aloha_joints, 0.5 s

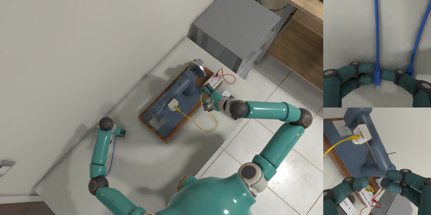R joints 75 91 -22 132 83 -73 67, 485 -218 1127, 68 27 -68, 72 -11 69, 27, tips 0 -23 129, 12 22 130, -12 22 130. L joints 74 48 -46 73 -112 93 88, 588 255 799, 0 0 -100, 58 82 0, 9, tips 0 15 129, 12 -12 130, -12 -12 130. Torso joints 433. Base. Camera 146 75 2295, 30 -8 -95, -42 -91 -6
[1.295, 0.844, -0.795, 1.273, -1.953, 1.625, 1.541, 0.07, 0.000, 0.015, 0.129, 0.012, -0.012, 0.130, -0.012, -0.012, 0.130, 1.314, 1.582, -0.375, 2.306, 1.448, -1.281, 1.165, 0.22, 0.000, -0.023, 0.129, 0.012, 0.022, 0.130, -0.012, 0.022, 0.130, 0.433, 0.000, 0.000, 0.000]

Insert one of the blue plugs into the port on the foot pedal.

[1.293, 0.844, -0.796, 1.273, -1.954, 1.623, 1.542, 0.00, 0.000, 0.007, 0.125, 0.012, -0.006, 0.127, -0.012, -0.006, 0.127, 1.317, 1.581, -0.376, 2.305, 1.449, -1.283, 1.165, 0.22, 0.000, -0.023, 0.130, 0.012, 0.022, 0.130, -0.012, 0.022, 0.130, 0.433, 0.000, 0.000, 0.000]
